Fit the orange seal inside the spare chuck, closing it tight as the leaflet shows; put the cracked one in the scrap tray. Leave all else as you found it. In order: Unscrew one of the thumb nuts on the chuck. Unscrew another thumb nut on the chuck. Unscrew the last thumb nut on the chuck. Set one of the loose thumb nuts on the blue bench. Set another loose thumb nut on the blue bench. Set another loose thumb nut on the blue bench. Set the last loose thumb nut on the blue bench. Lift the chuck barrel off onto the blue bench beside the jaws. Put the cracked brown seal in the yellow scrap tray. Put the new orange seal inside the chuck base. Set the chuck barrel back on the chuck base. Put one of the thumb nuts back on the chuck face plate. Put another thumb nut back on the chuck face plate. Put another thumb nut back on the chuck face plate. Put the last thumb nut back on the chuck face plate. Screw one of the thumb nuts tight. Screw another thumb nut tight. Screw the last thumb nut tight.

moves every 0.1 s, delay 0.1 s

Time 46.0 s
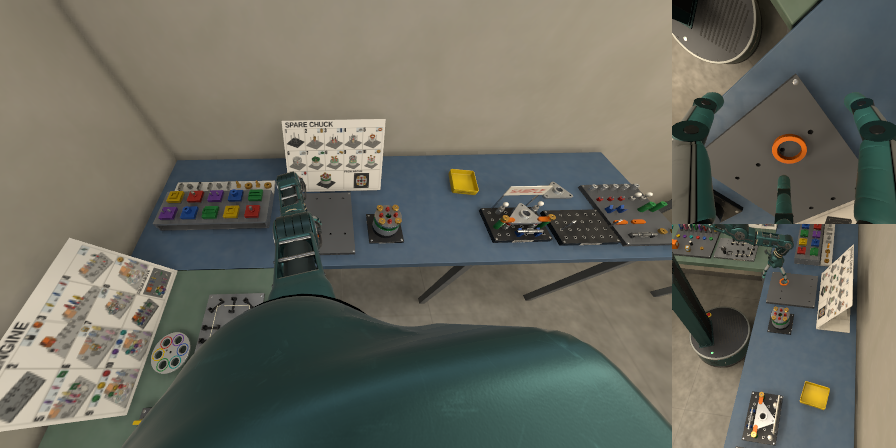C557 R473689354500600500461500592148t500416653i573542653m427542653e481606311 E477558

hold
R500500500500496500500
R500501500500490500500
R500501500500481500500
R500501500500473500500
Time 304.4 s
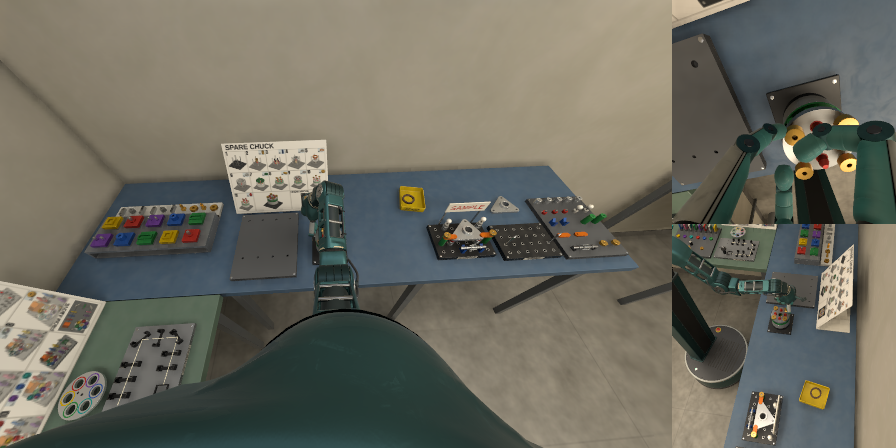C554 R486677375500600500576500435013t500495655i517510613m483510613e503625297 E508554

R504499518t500507497
R483497504t500504498
R468498484t500501500
R480500472t500499501
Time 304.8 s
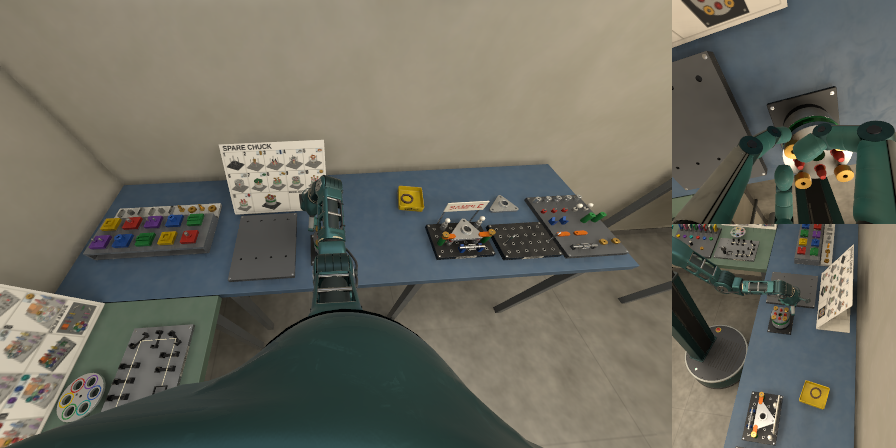C554 R482677378500600500575500434011t500501652i517510613m483510613e501621302 E508554

R502501471
R516502486
R518502504
R511501513
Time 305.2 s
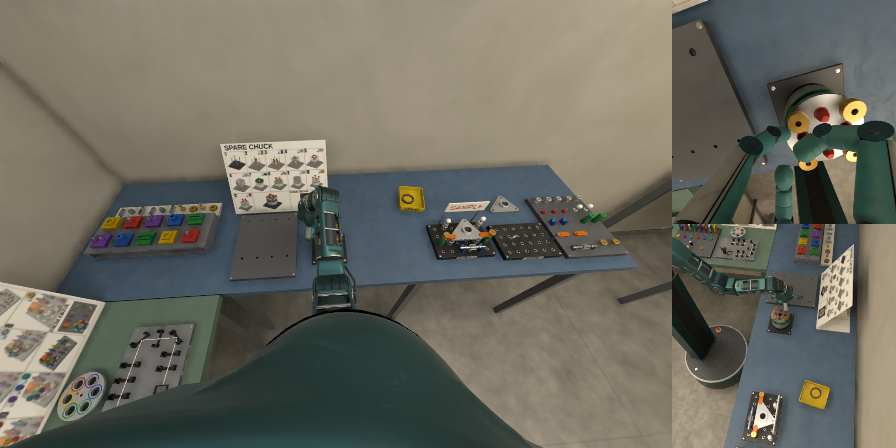C554 R483677371500600501575500434010t500500653i517510613m483510613e501628293 E508554

R507501515
R511500516
R515501514t500503498
R514500518t500506497
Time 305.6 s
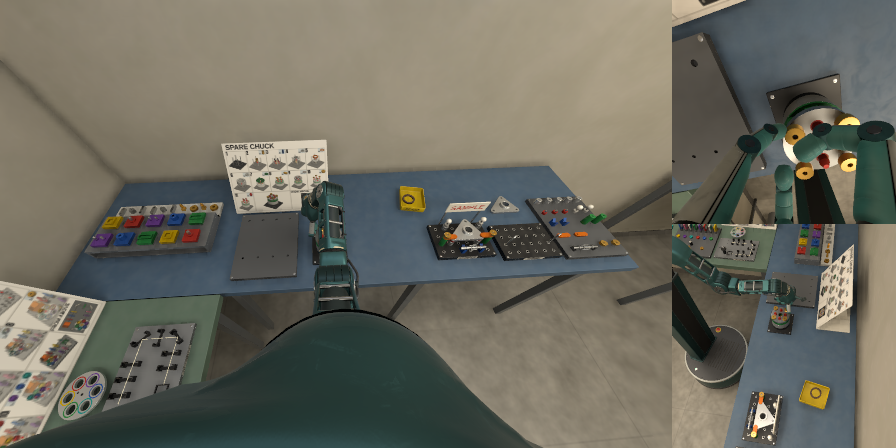C554 R486677375500600500576500434013t500495655i517510613m483510613e504625297 E508554

R505499518t500507496
R483497503
R467498484t500500499
R479500473t500499501
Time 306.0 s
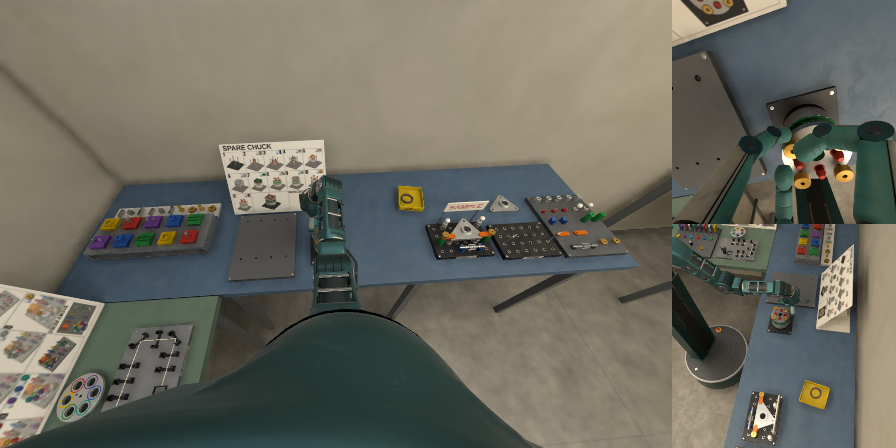C554 R482677378500600500575500434011t500501652i517510613m483510613e500621302 E508554

R502501472
R516501487
R518502503
R512502512
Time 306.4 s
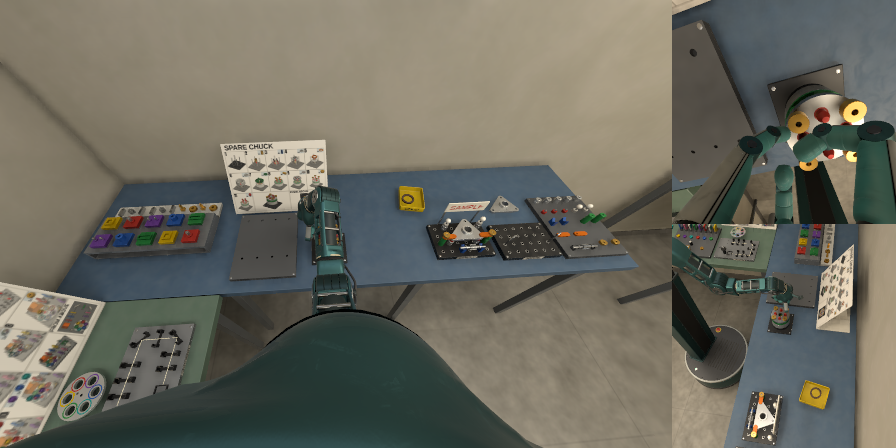C554 R483677371500600501575500434010t500500653i517510613m483510613e501628293 E508554

R508501514
R511501516
R515502514t500504498
R514500518t500506497
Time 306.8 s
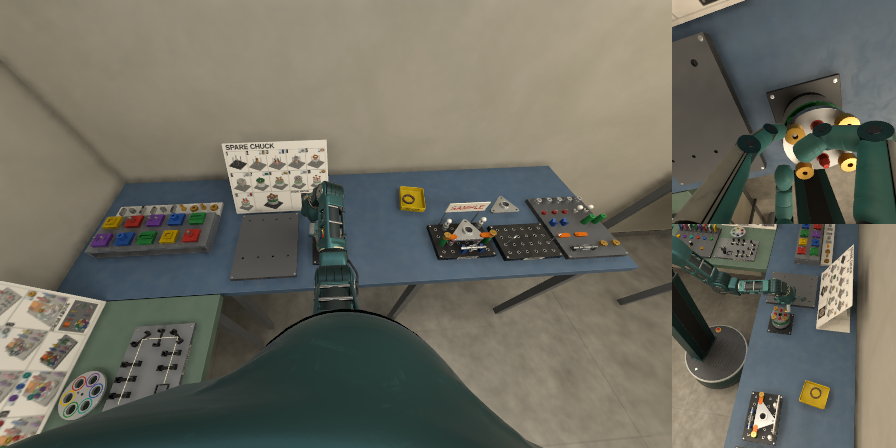C554 R486678375500600500576500435013t500495655i517510613m483510613e504625297 E508554

R505499519t500507496
R483497504
R467498484t500500499
R479499472t500499501
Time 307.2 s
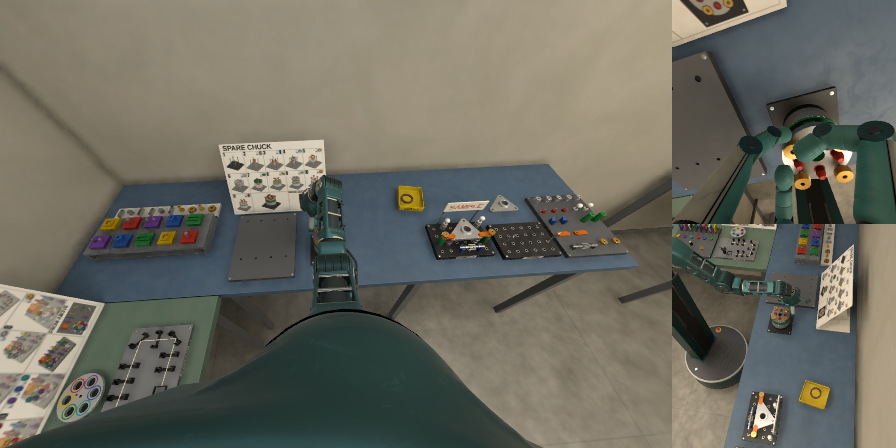C554 R482677378500600500575500434011t500502651i517510613m483510613e500621302 E508554

R502500471
R516502486
R518502504
R512502513
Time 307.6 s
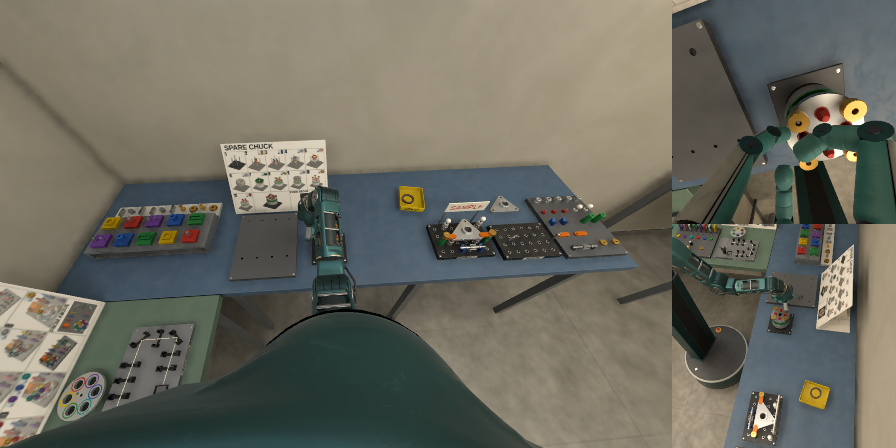C554 R483677371500600501575500434010t500500653i517510613m483510613e501628293 E508554

R508501515
R511500516
R515501515
R514500518t500506497
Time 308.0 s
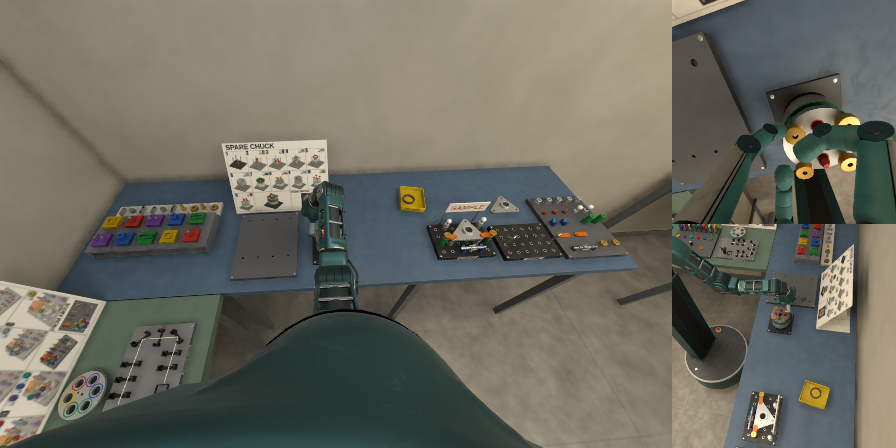C554 R486678375500600500576500435013t500495655i517510613m483510613e504625297 E508554

R506499519t500507496
R483497504
R466498484t500500499
R479500472t500499501
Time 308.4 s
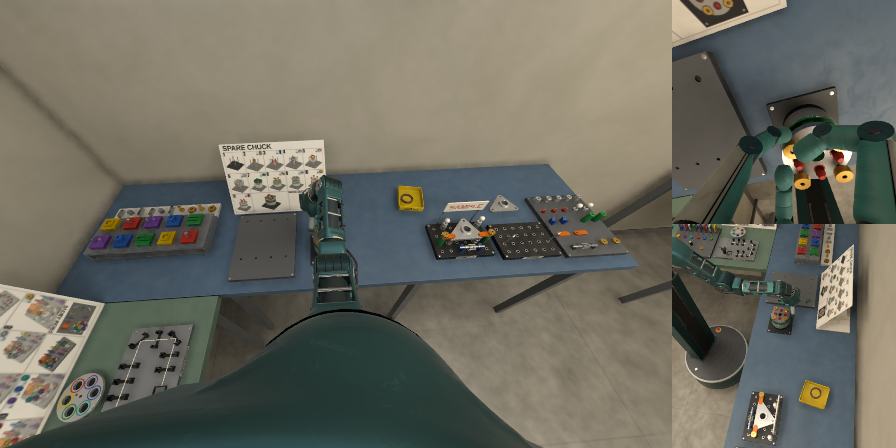C554 R482677378500600500575500434011t500501652i517510613m483510613e500621302 E508554

R501500470
R509500481
R507500494
hold
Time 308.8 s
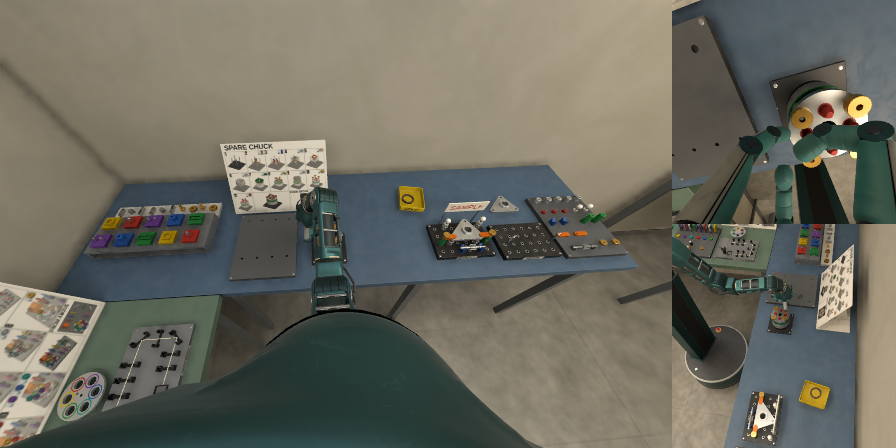C554 R481677369500600501575500434010t500500653i517510613m483510613e500629292 E508554

R499501501
hold
hold
R507500505
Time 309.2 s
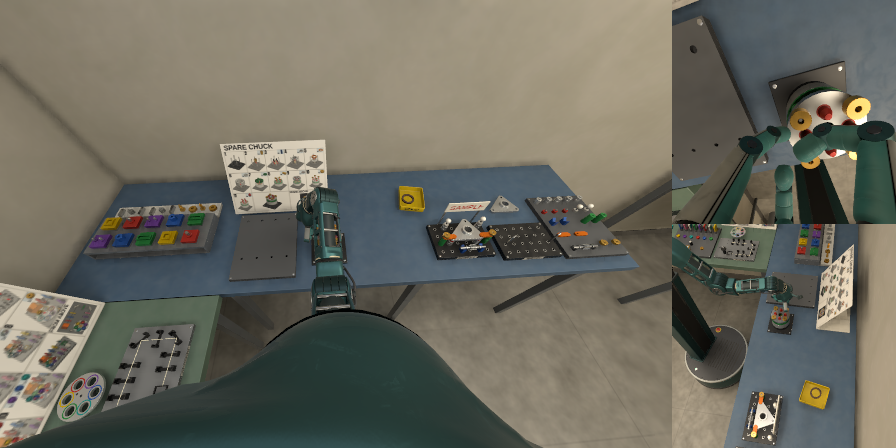C554 R482677369500600500575500434010t500500653i517510613m483510613e501629292 E508554

R513501511
R511501513
R508501514
R512501514
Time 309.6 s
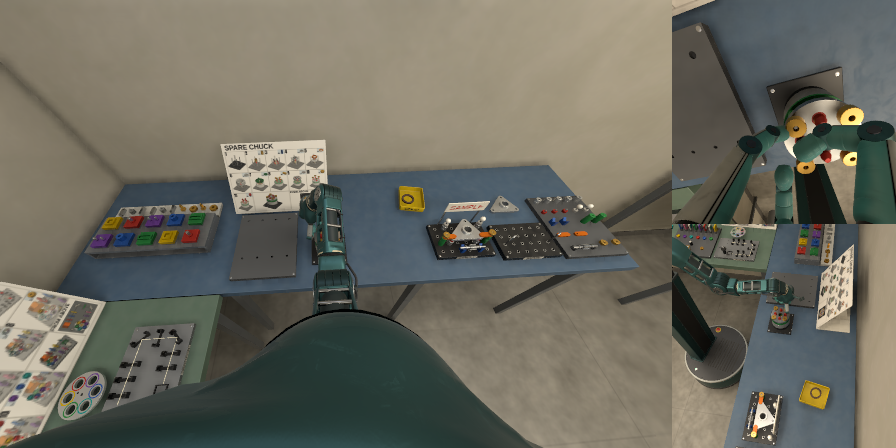C554 R484677373499600500576500435011t500498654i517510613m483510613e502627296 E508554

R515502513t500504498
R513501517t500506497
R504499518t500507496
R482497503
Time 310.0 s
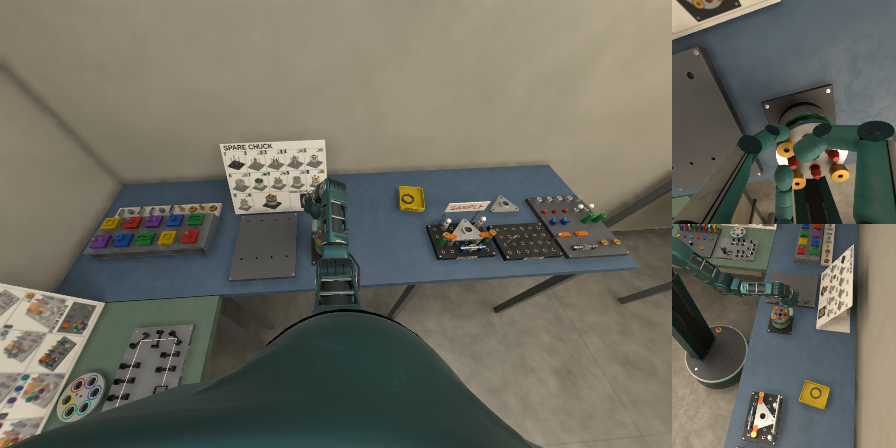C554 R487678379500600500575500434010t500500653i517510613m483510613e503622300 E508554

R467498484t500500499
R480500472t500499501
R503501471
R516502486
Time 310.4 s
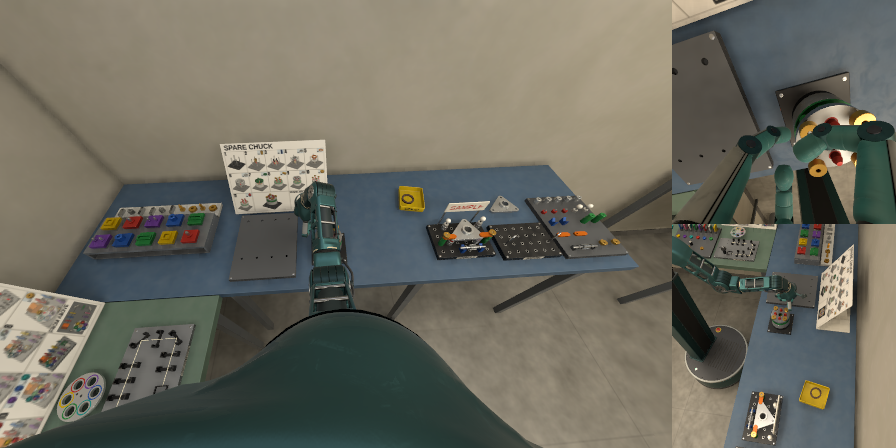C554 R480677372500600500576500434010t500500652i517510613m483510613e500625297 E508554

R518502504
R511501513
R508501514
R511501515
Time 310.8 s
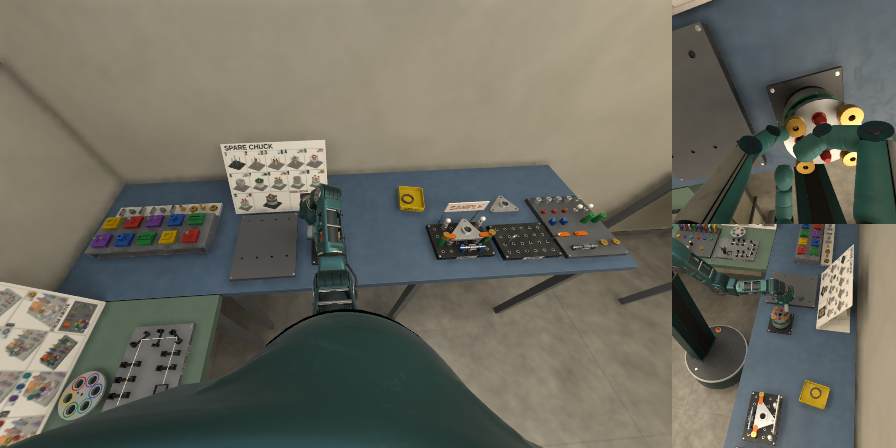C554 R483678373499600500576500435011t500498654i517510613m483510613e502627296 E508554

R515501514t500504498
R514500518t500506497
R505499518t500507496
R482497503
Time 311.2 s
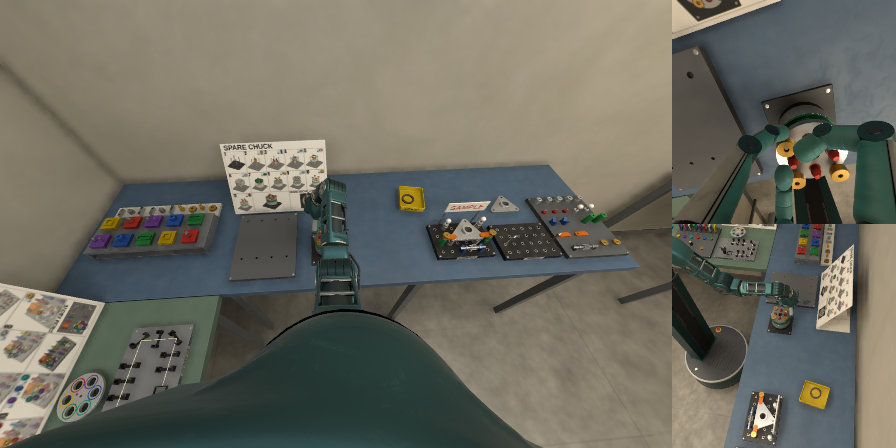C554 R487678378500600500575500434010t500500653i517510613m483510613e502623299 E508554

R467498484t500500499
R479500473t500499501
R502500472
R516501487
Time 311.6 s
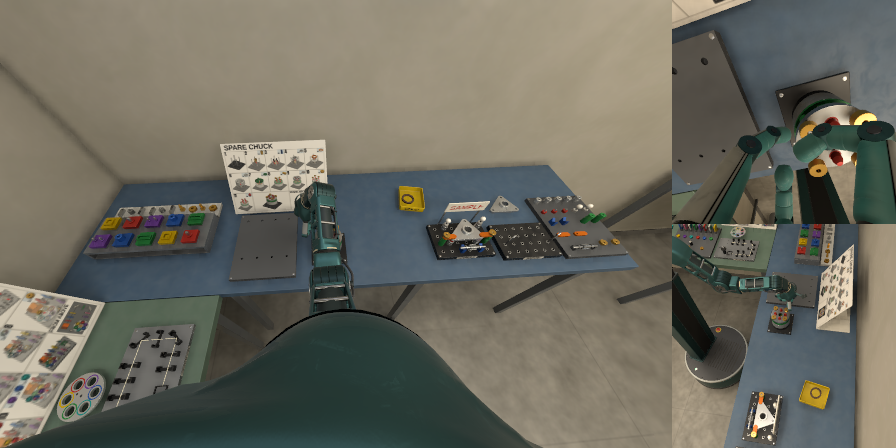C554 R480677372500600500575500434010t500501652i517510613m483510613e501625297 E508554

R518502504
R512502512
R508501514
R511501516
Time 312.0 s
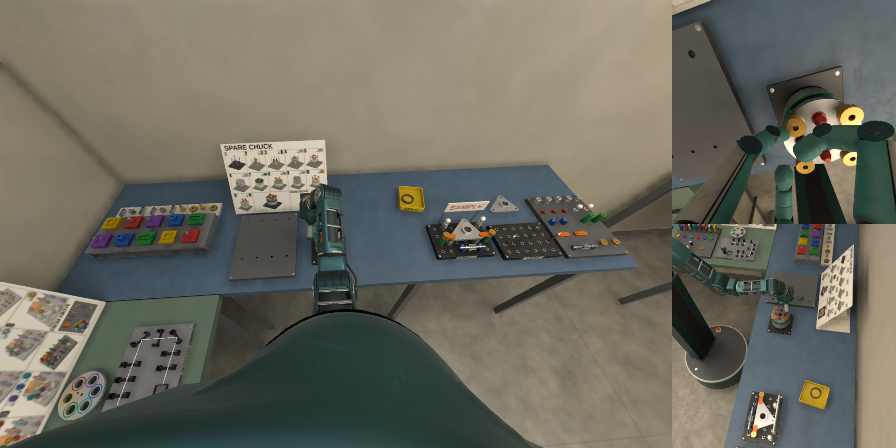C554 R483678372499600500576500435011t500498653i517510613m483510613e502627296 E508554

R515502515
R514500518t500506497
R505499518t500507496
R483497503
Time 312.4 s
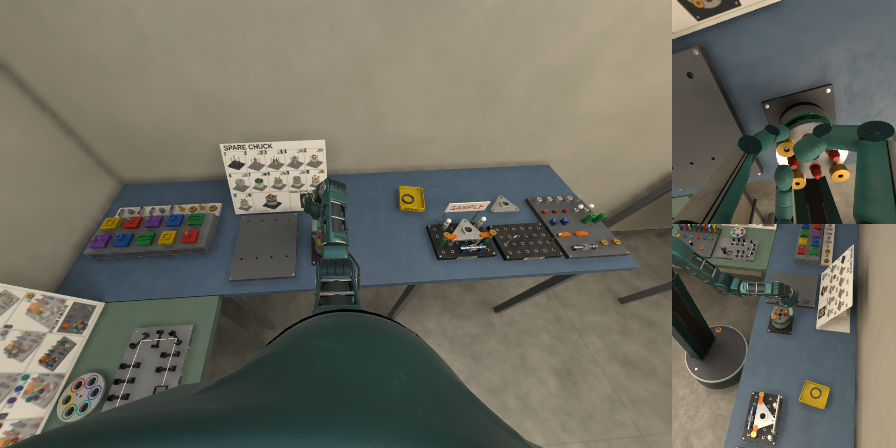C554 R487678378500600500575500434010t500500653i517510613m483510613e502623299 E508554

R467498484t500499500
R479499473
R502500472
R516502487
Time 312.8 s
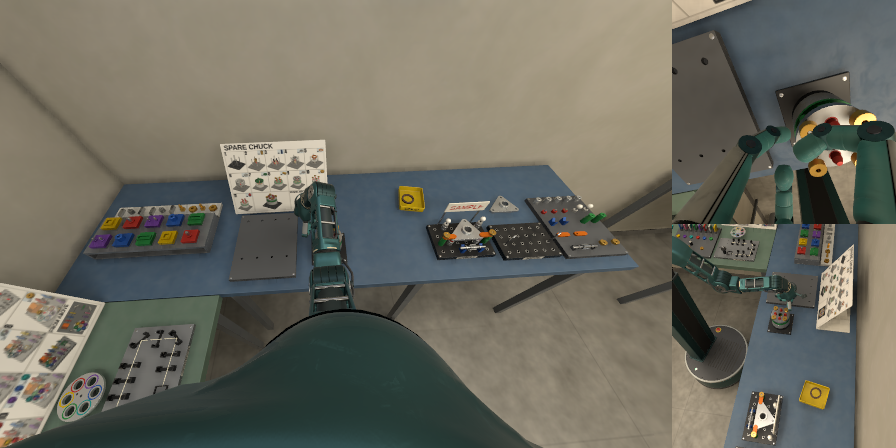C554 R480677372500600500576500434010t500500652i517510613m483510613e501625297 E508554

R518502504
R512502512
R508501514t500501500
R511501515
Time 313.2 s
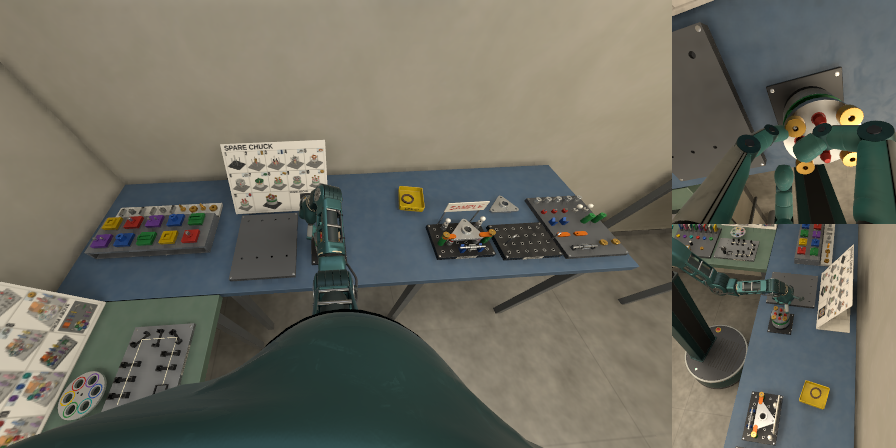C554 R484678373499600500576501435012t500497654i517510613m483510613e502627296 E508554

R515501513
R513500517t500507497
R505499518
R483497504
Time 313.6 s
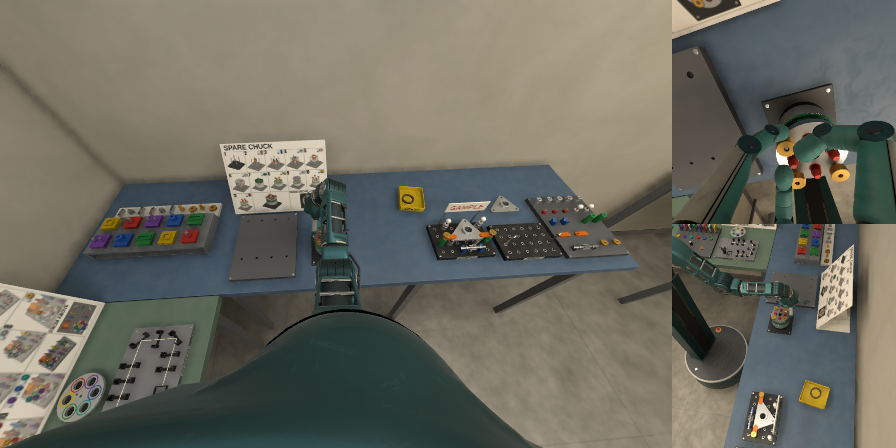C554 R487678378500600500575500434010t500500653i517510613m483510613e502623299 E508554

R467498485t500500499
R479500472t500499500
R501500470
R510500481t500499501
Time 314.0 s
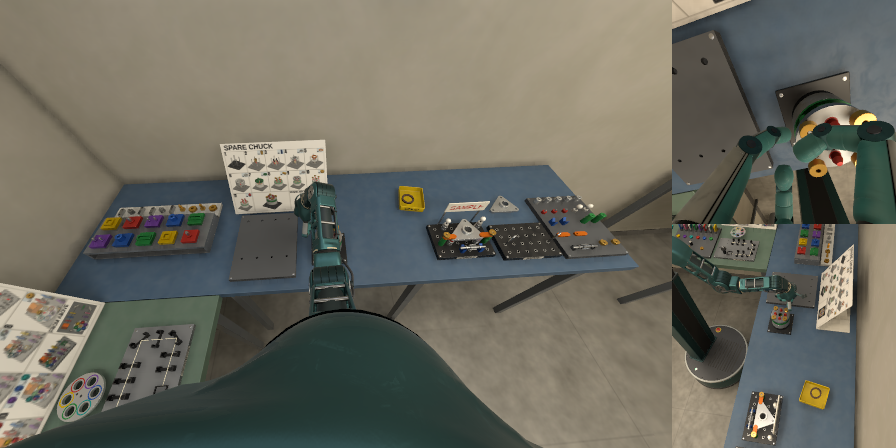C554 R480677372500600500576500434010t500501652i517510613m483510613e501625297 E508554

hold
hold
hold
hold
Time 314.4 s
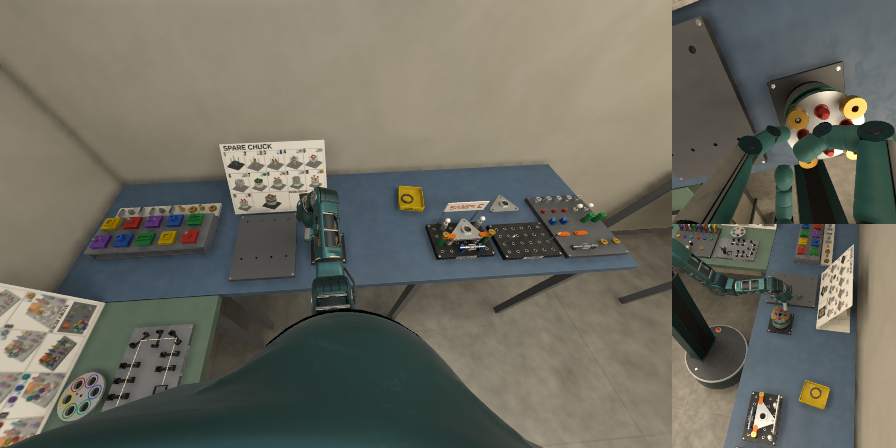C554 R481677369500600500575500434010t500500653i517510613m483510613e500629292 E508554

hold
R507501505
R513502510
R511501513
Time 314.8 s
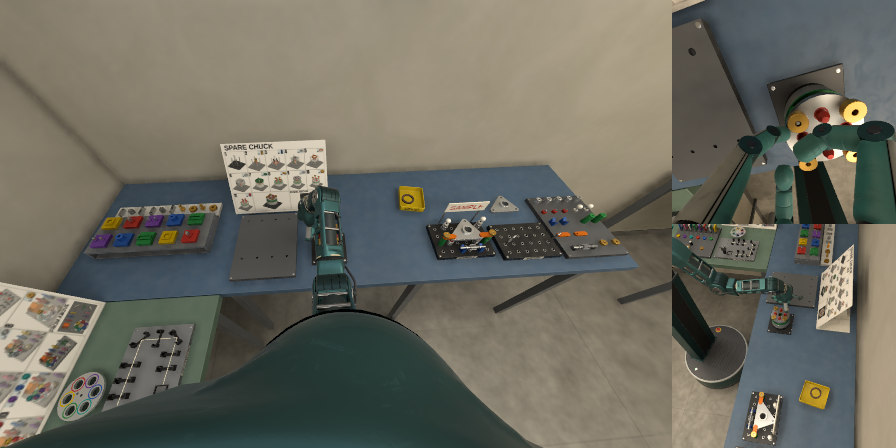C554 R483678371500600500575500434010t500500653i517510613m483510613e501628293 E508554

R508501514
R511501514
R515501512t500505498
R513500516t500507497
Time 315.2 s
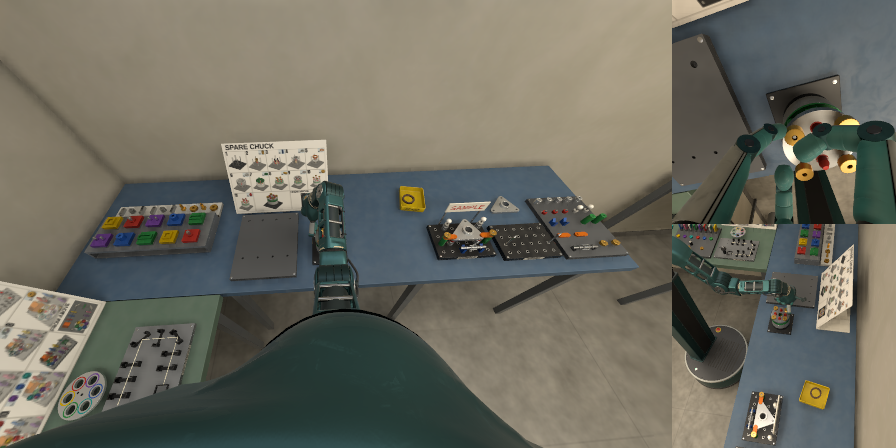C554 R486678375500600500576500434013t500495655i517510613m483510613e503625297 E508554

R504499518t500508496
R482498503
R467498484t500499500
R480500472
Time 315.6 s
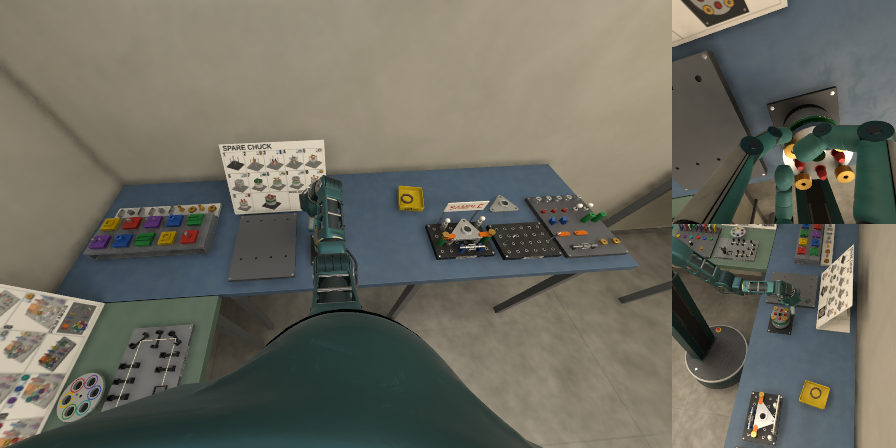C554 R482677378500600500575500434011t500502652i517510613m483510613e501621302 E508554

R503500472
R516502486
R518502504
R512502512
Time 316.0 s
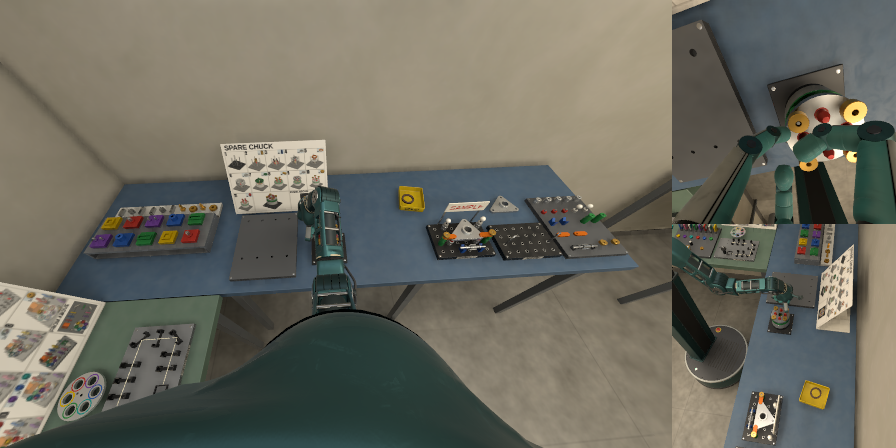C554 R483678371500600501575500434010t500500652i517510613m483510613e501628293 E508554

R508501515
R511500515
R515500514t500504498
R515499519t500506497
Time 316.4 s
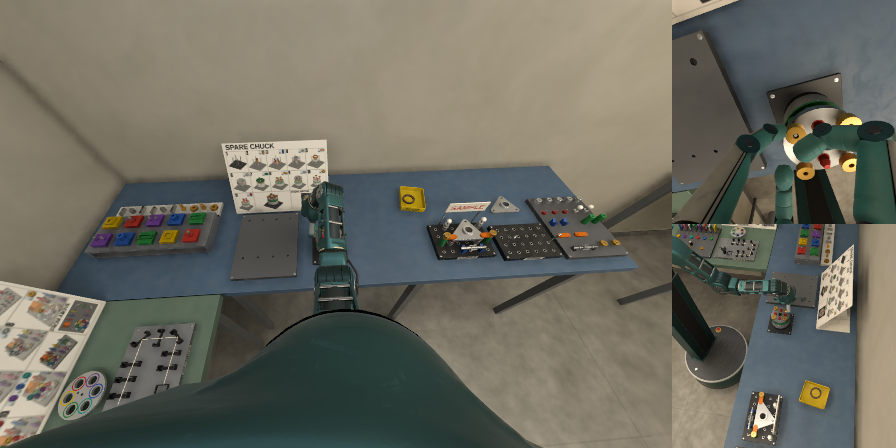C554 R486678375500600500576500435013t500494655i517510613m483510613e504625297 E508554

R506499519
R483497504t500505498
R466498484t500501500
R479500472t500499501
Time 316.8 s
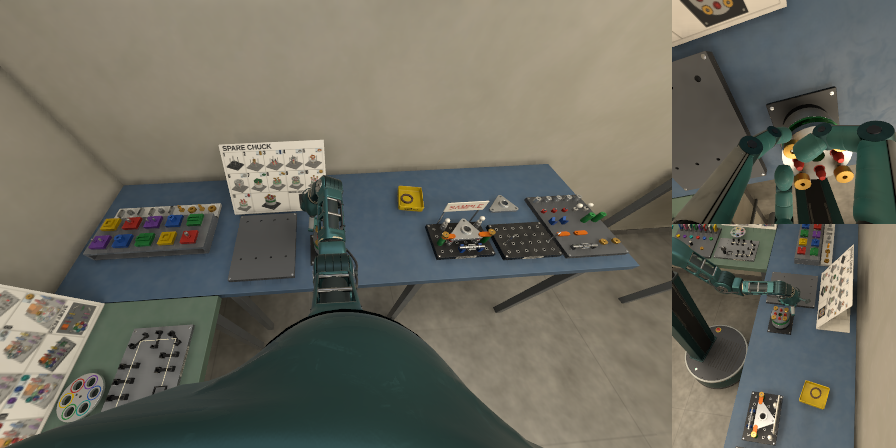C554 R482677378500600500575500434011t500502652i517510613m483510613e500621302 E508554

R501501470
R509500481500500500500
R507500494t500499500
hold
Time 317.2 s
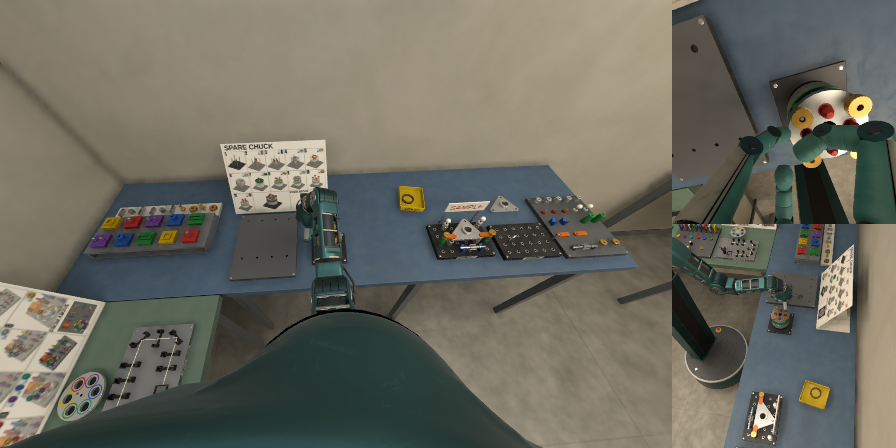C554 R481677369500600501576500434010t500501653i517510613m483510613e500629292 E508554

hold
hold
hold
R507500505
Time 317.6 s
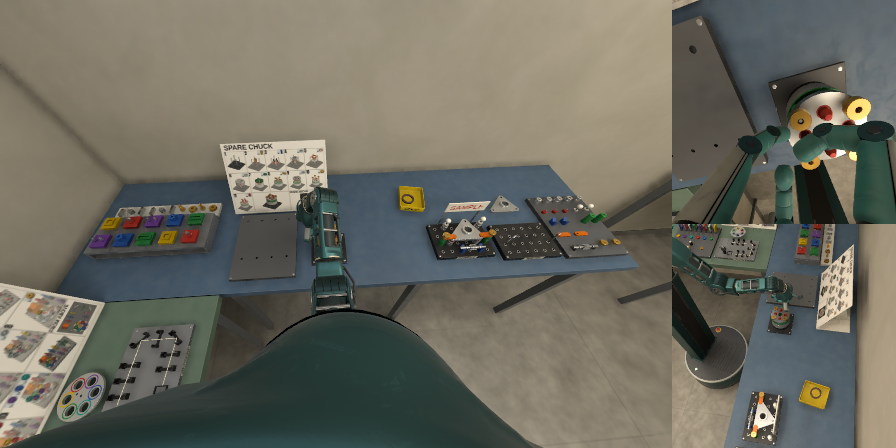C554 R482678369500600500576500434010t500500652i517510613m483510613e501629292 E508554

R513501510
R511501513
R508501514
R511500514
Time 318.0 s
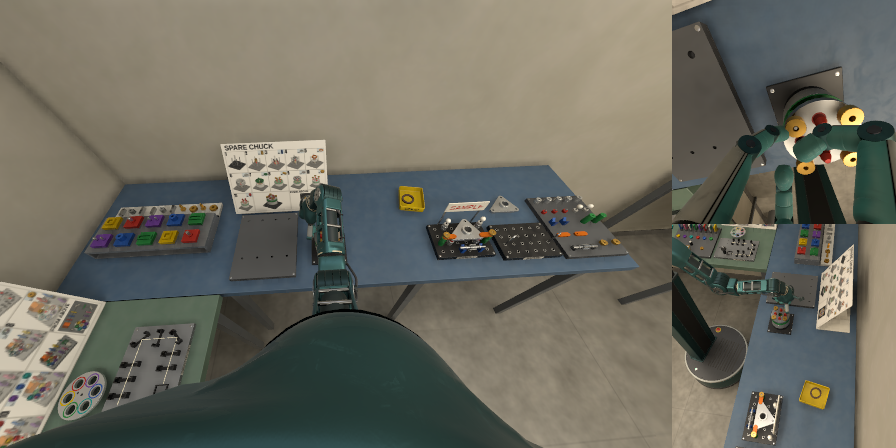C554 R484678372499600499576500435011t500498653i517510613m483510613e502627296 E508554

R516500515t500502499
R515500521t500505498
R506500520
R484498504t500504498
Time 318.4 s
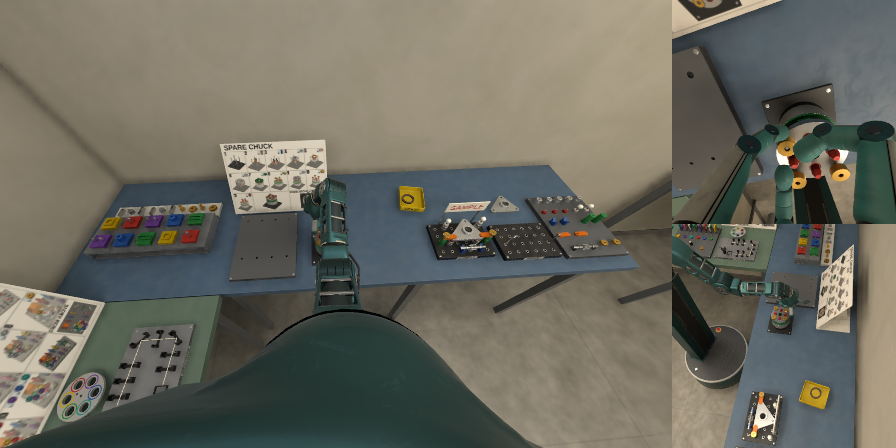C554 R487678379500600500575500434010t500499653i517510613m483510613e503623299 E508554

R467498483t500500499
R478499471t500499500
R501500470
R509501481
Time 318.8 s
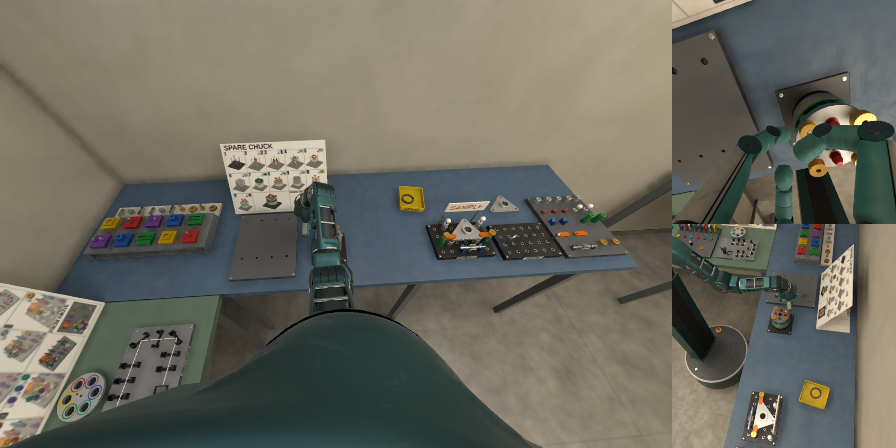C554 R480677372501600501576500435010t500500652i517510613m483510613e500625297 E508554

R507501494
hold
hold
hold
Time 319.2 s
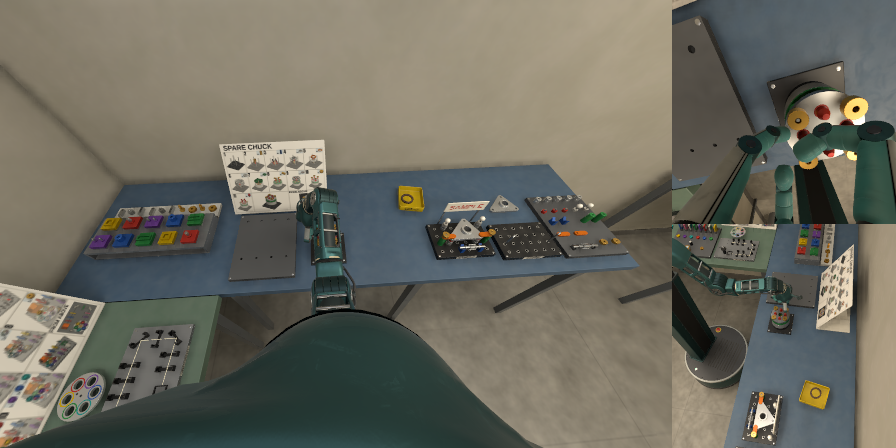C554 R481678369500600500576500434010t500500652i517510613m483510613e500629292 E508554

hold
R507500505
R513501511
R511501513
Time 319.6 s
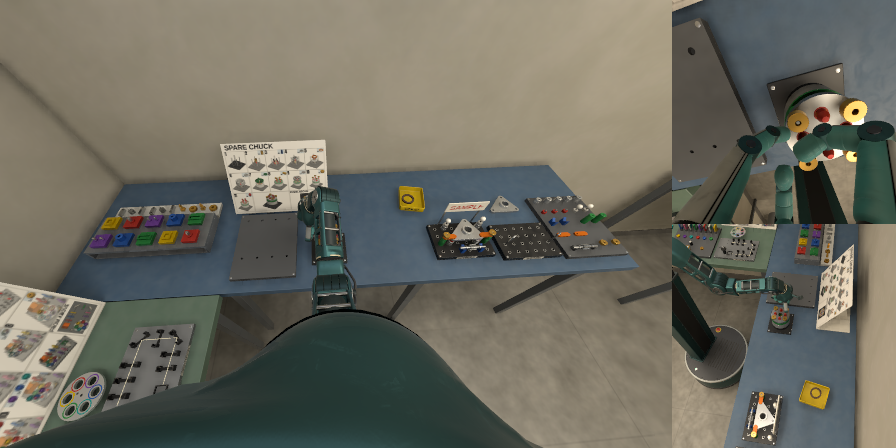C554 R483678371500600500575500434010t500500652i517510613m483510613e501628293 E508554

R508500514
R512500515
R515501514t500504499
R513501518
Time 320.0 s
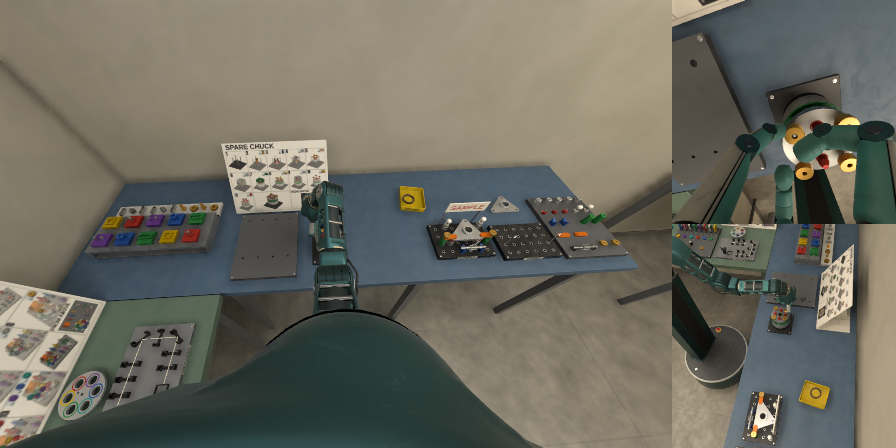C554 R486678375500600500576500435014t500494655i517510613m483510613e503625297 E508554

R504500518t500507497
R483497503500500500500t500504498
R467497484t500500499
R479499472t500499500
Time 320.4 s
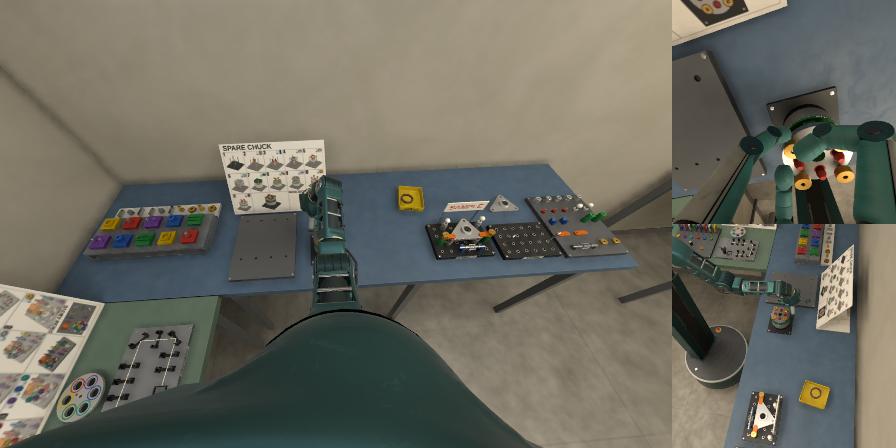C554 R482677378500600500576500434011t500501652i517510613m483510613e501621302 E508554

R502501470
R510501481
hold
hold
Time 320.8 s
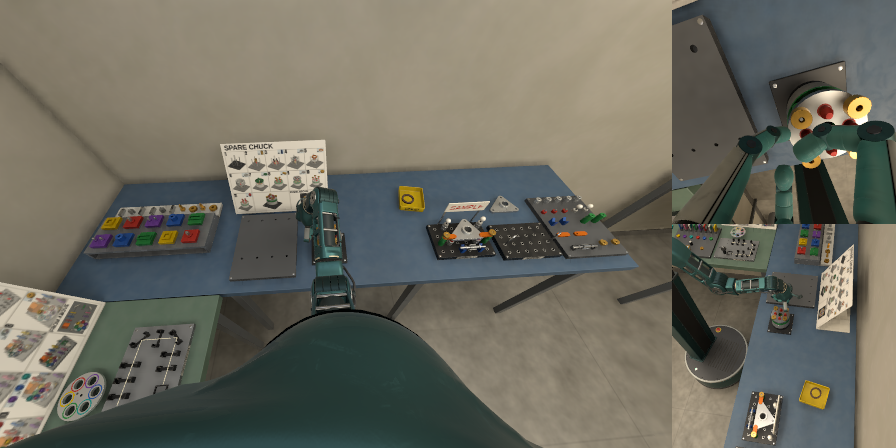C554 R481677369500600500576500434010t500500652i517510613m483510613e500629293 E508554

R499500501
hold
R499498500
R501492500
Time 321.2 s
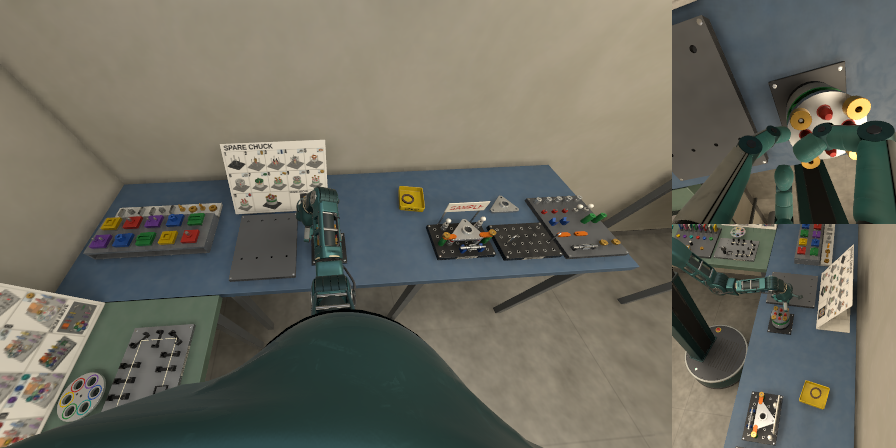C554 R482677369500600500576500434010t500500652i517510613m483510613e501629292 E508554

R502485499500498500500
R503484493500488500500
R504488486500477500500
R506493479499470500500
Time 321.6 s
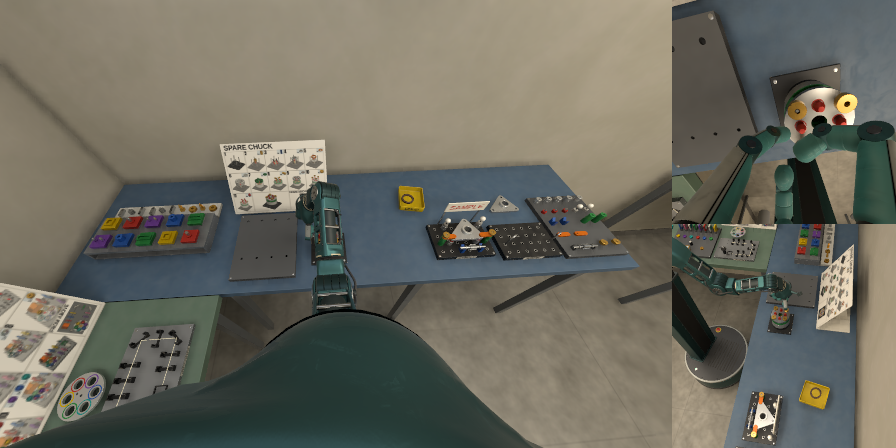C554 R482672367500600500583500444010t500500652i517510613m483510613e501628293 E508554

R508496475499467500500
R509500473499466500500
R509503474499467500500
R507507479499472500500
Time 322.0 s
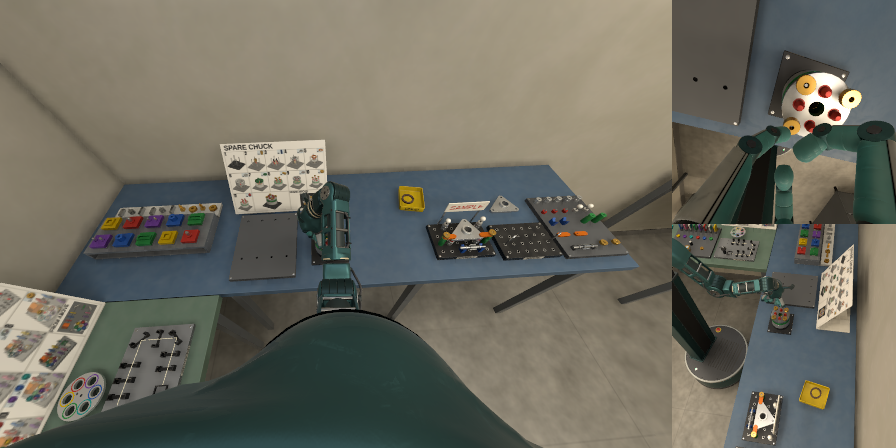C554 R485671356500600501599500490010t500500652i517510613m483510613e504630291 E508554

R505511486499478500500
R502514493499488500500
R501515498
R500510500
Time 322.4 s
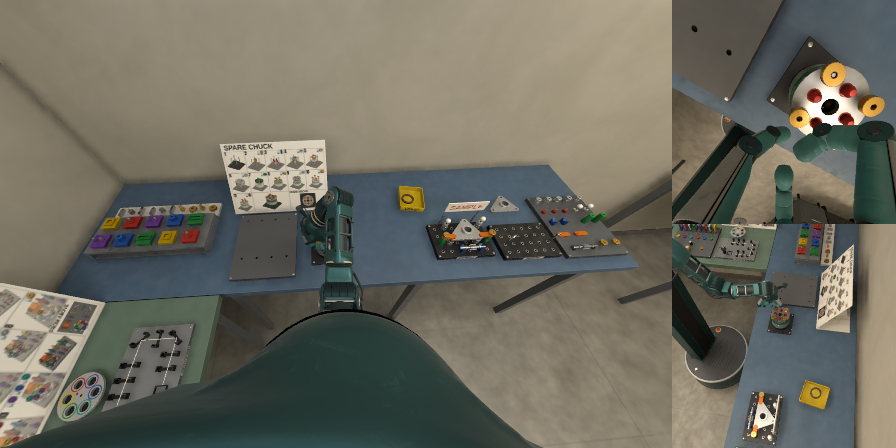C554 R487675351500600500599500516010t500500652i517510613m483510613e505631289 E508554

hold
hold
hold
R501500508
R501501515
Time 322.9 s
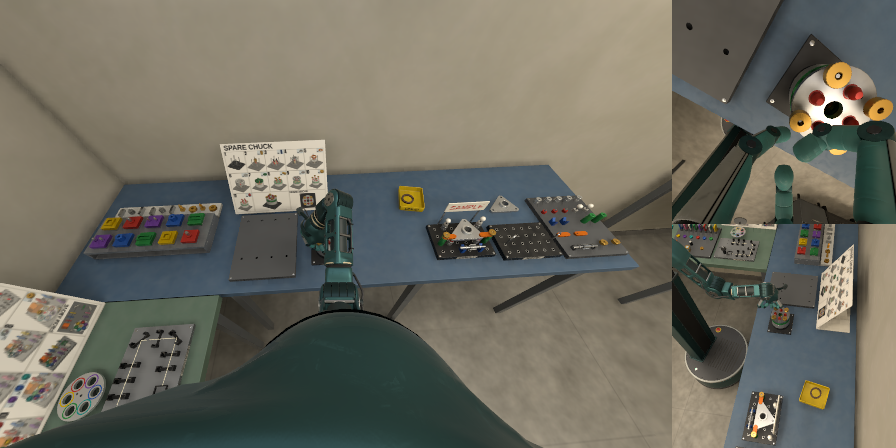C554 R487677351500600500599500516010t500500652i517510613m483510613e505631289 E508554

R498501515
R495500515
R496500519
R498501519501500500500t500506497
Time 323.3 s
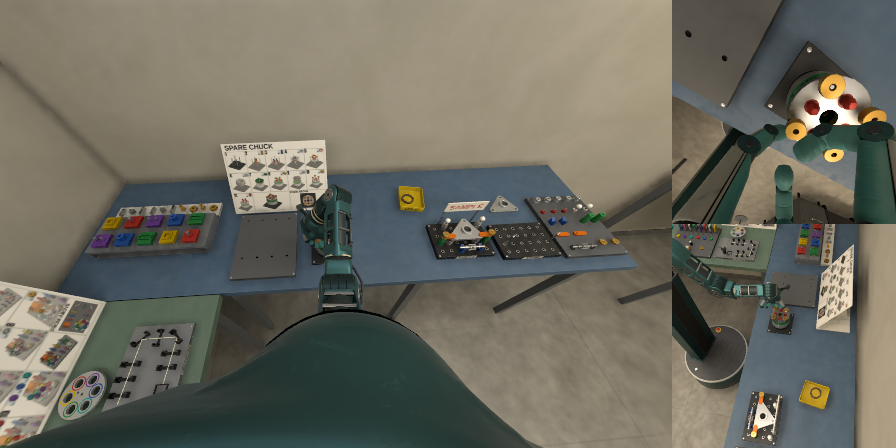C554 R486677356500600499599500516013t500495655i517510613m483510613e504628295 E508554

R493500518
R486499511t500508496
R487497487
R495497466t500500501
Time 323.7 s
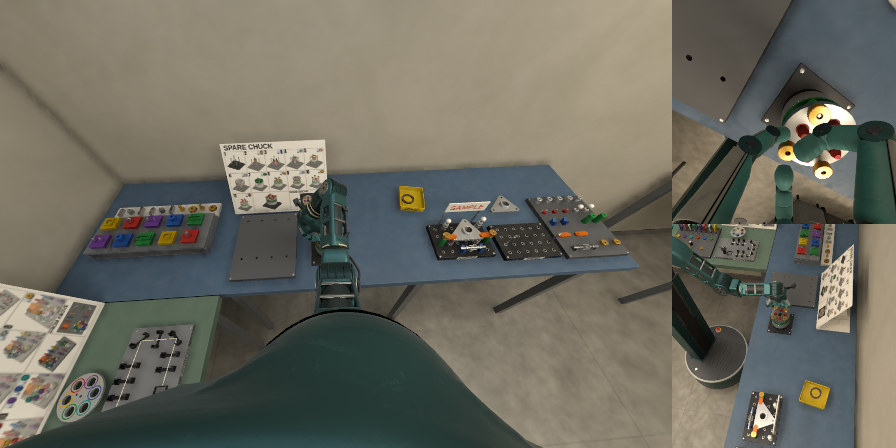C554 R482677361500600499599500516010t500501652i517510613m483510613e502624298 E508554

R511499469
R523501487t500498501
R519502505t500499500
R508503515
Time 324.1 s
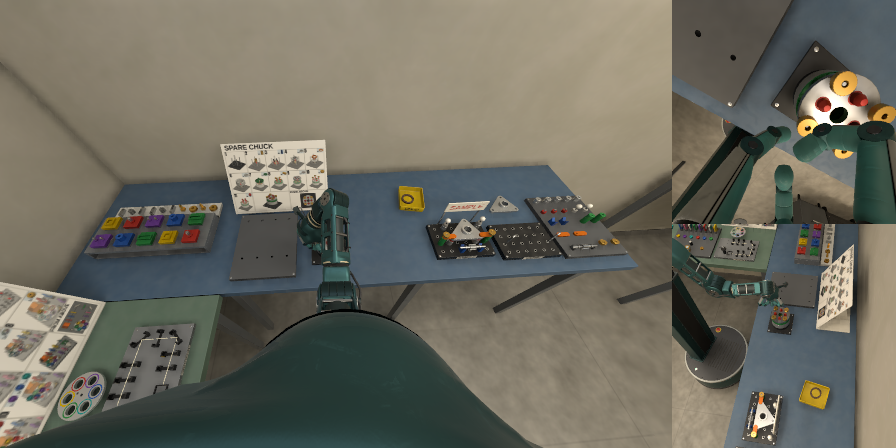C554 R486677352500600501599500516010t500501653i517510613m483510613e505631290 E508554

R498502516
R493500515
R494499519t500502499
R498501520
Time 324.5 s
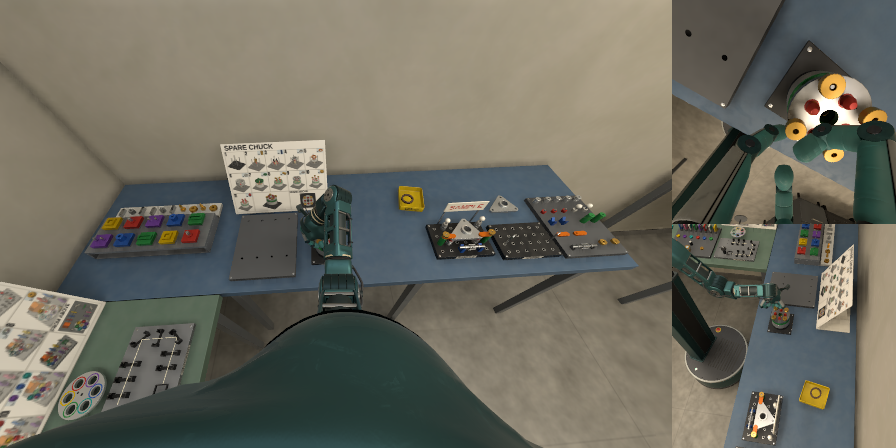C554 R486677356500600499599500516013t500496655i517510613m483510613e504628295 E508554

R494501519t500507496
R487499511t500508496
R487497487t500504498
R495496466t500499501
